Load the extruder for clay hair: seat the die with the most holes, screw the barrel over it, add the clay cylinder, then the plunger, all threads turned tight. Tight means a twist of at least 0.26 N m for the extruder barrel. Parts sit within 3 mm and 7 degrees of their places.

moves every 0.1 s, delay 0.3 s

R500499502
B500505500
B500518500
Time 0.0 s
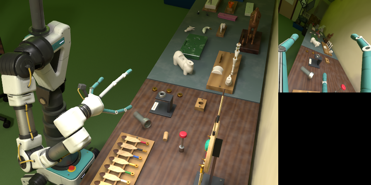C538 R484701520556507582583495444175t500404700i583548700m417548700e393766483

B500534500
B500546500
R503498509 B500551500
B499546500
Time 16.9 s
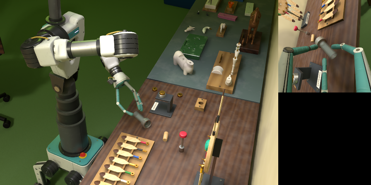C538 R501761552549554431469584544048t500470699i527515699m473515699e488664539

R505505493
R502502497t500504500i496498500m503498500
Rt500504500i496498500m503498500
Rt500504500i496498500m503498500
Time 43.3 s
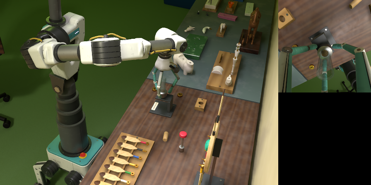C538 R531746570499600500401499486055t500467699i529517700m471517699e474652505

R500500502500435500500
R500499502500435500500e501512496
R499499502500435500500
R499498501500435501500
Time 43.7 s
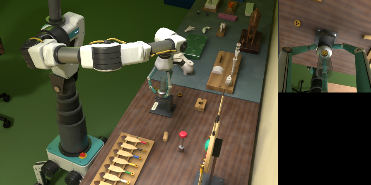C538 R531746570500600500449500414055t500467699i529517700m471517699e474656504

R499499501500436501500e500508497
R500499501500436500500
R500499501500435500500
R500499501500435500500
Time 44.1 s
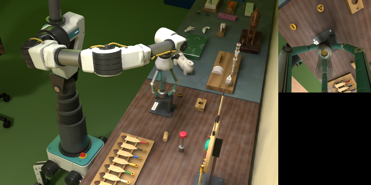C538 R531746570500600500526500404055t500467699i529517700m471517699e475660503

R500499501500435501500
R499499501500437501500t500503501i496498500m503498501
R499499502500443500500t500504501i496497500m504498501e500506498
R499499501500454500500t500504500i496497500m504498500
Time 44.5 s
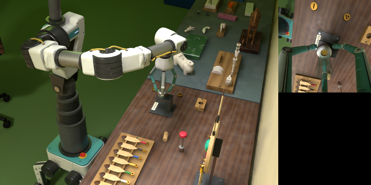C538 R531746570500600500587500451055t500467699i529517700m471517699e475662502

R500499501500470500500t500506500i496497500m505497500
R500499501500485500500t500506500i495497500m505497500
R500499501500494500500t500500499i499500500
Rt500506498i493496498m507496498
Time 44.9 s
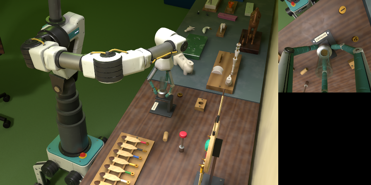C538 R531746570500600500598500520047t500470700i525515700m474515700e475665501

Rt500515496i482490494m517490494
Rt500523493i472484489m526485489
Rt500524493i471483489m528485489
R500499502500505500500
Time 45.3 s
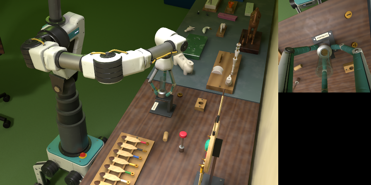C538 R531746570500600500594500533043t500471699i524514700m477513700e475665501

R500499502500519500500i472483489
R500499502500535500500
R500499502500550500500
R500499502499559500500e499491502
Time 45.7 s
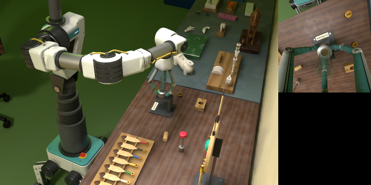C538 R531746570499600500595501530040t500474699i524513699m478513699e475665501

R500499502499564500500
R500499502499565500500
R500499502500565499500
R501499502500565499500
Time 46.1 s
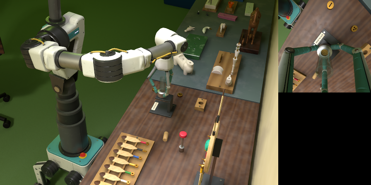C538 R531746570499600500598501480040t500474699i524513699m478513699e475664502

R501499502500565499500
R501499502499565500500e499490503
R501499501499565500500
R501499501499565500500
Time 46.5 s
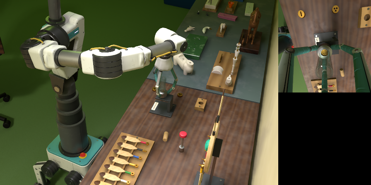C538 R530746570499600500554500416040t500474699i523513699m478513699e475661502

R501499501500566499500
R501499501500566499500e499489503
R501499501499565499500
R501499501499565500500
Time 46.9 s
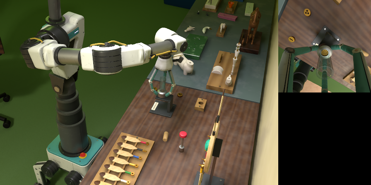C538 R530746570499600500478499402040t500474699i523514699m478513699e475657504

R501499501499565500500
R500499500500566500500e498487505
R500499500500565500500t500520494m528483489
R500499500499565500500
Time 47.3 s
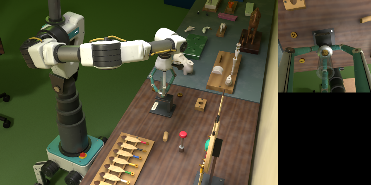C538 R531746570499600500410499457040t500475698i523514699m478514699e474653505

R500499500499565500500
R500499501499565500500
R499499501499565500500
R499499501499565500500e498484510
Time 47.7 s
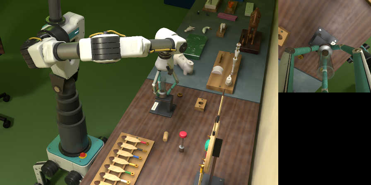C538 R531746570499600500406499534040t500475698i523514699m478513699e473648507

R499499501499565500500
R499499501499563500500
R499499501500557500500
R499499501500547500500t500514497i481489494m519489494
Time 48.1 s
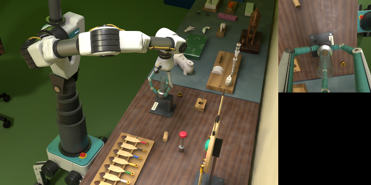C538 R531746570499600500459500591040t500474698i524514699m478513699e473643510

R499499501500530500500t500503499i495497499m504497499
R499499502499511500500t500499500i501500500m499500500
R499499502500487500500t500499500i501501500m499501500
R500499501500466500500t500499500i502501500m499501500
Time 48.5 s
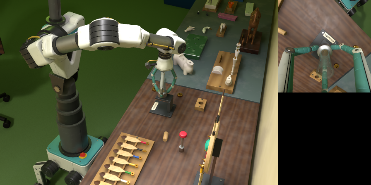C538 R531746570499600500519500598040t500474699i524514699m478513699e472638513

R500499501500449500500t500498500i502501500m499501500
R500499501500440500500t500495500i504502500m495503500
R500499501500435500500e503518489
R499499501500434500500
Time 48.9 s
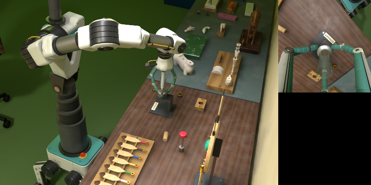C538 R531746570499600500505500600045t500471699i526515699m476514700e472638513

R499499501500433500500
R499499502500434500500e503517492
R500499501500434500500
R500499502500434500500
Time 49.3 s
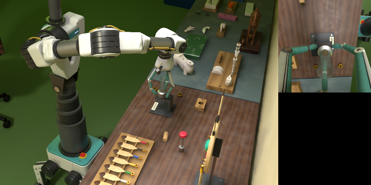C538 R531746570499600500433500574054t500467699i529517700m471517700e473644509

R499500501500433500500e502515494
R499499501500435500500t500503501i497498500m503498500
R500499501500441500500t500504501i496497500m504497500
R500499501500452500500t500504500i496497500m504497500
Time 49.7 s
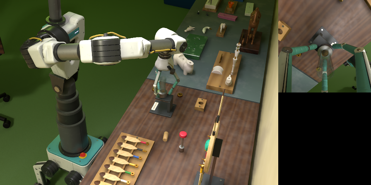C538 R531746570500600500400500502055t500467699i529517700m471517700e474650506

R500499501500469500500t500506500i496498500m504497500
R499499502500485500500t500506500i495498500m505498500
R499499502500495500500m501500500
Rt500505498i493495498m508496498
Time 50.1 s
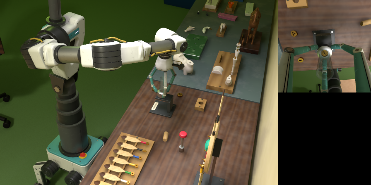C538 R531746570500600500421500438046t500471700i525514699m474515700e474654504

Rt500513496i483489494m519490494
Rt500516495i480487493m522488493
Rt500517495i478487492m523488492
R500499501500504500500t500520493i474485490m526486490
R500499501500519500500t500522493i472484489m528485489
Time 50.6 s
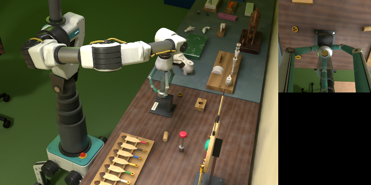C538 R531746570500600500426500432041t500474699i523513699m476513699e474655504

R500499501500536500500e500492503
R499499501500552500500t500521494i472483489m527484490
R499499501499561500500
R499499501499565500500
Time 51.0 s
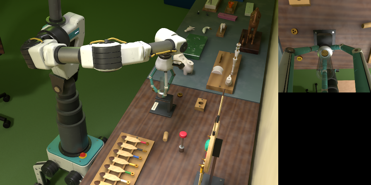C538 R531746570499600500418500442040t500475699i523513699m477514699e474655504

R500499501499567500500e498486506
R499499501500567499500
R499499502500567499500
R500499502500567500500
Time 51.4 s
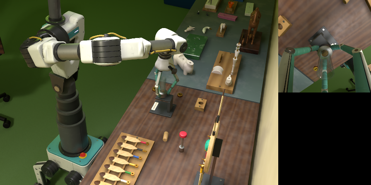C538 R531747570499600500400499502040t500475699i523513699m477514699e474650506

R500499502499567500500
R500499502499567500500e498484511
R499499501499565500500i470486489m524482490
R499499501500560500500i468489489m522479490
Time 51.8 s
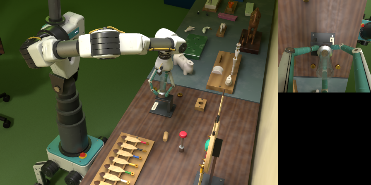C538 R531747570500600500433500574040t500475699i523513699m477514699e473645509

R499499501500549500500t500514496i479494494m514486495
R500498502500532500500t500503499i494501499m502495499
R499499502500485500500t500499500i499505501m496496501
Rt500498500i501507501m496497500
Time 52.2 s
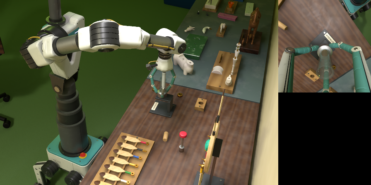C538 R531747570499600500514500599040t500475699i526505699m482520698e472639513

Rt500499500i502506500m495497500
Rt500499500i503503500m497498500
R500499501t500495500i504504500m493499500
Ri502505500m494499500
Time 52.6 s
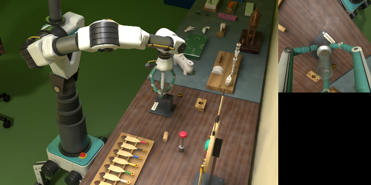C538 R531747570499600500509500600044t500472699i527509699m480520699e472639512

hold
R500499501500501500500i499503500m498499500
R499499501500503500500t500499501
Rm499499501
